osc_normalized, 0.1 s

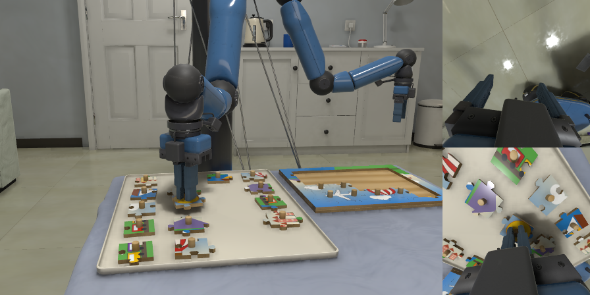R 229 -632 39, 0 0 -100, -100 -5 0, 11. L 473 427 73, 0 0 -100, 0 -100 0, 94. Base. Camera 698 -1242 322, -52 82 -24, 85 53 0

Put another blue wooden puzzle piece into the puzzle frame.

[0.059, 0.050, 0.039, -0.003, -0.002, 0.202, 1.00, 0.000, 0.000, 0.000, 0.000, 0.000, 0.000, -1.00, 0.000, 0.000, 0.000]
